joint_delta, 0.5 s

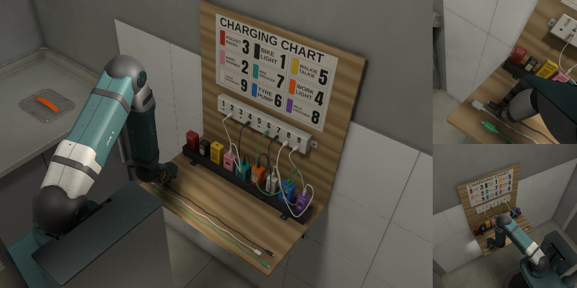R joints 72 57 123 -40 22, 232 -432 865, 24 1 -97, 1 -100 0, 0, tips 15 39 124, 16 56 126, 6 44 74. Torso joints 784. Base. Camera -579 230 1989, 48 -56 -67, -76 -65 0

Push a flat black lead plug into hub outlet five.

R449514475494562500t501498500i500500500m500500500 B500500500
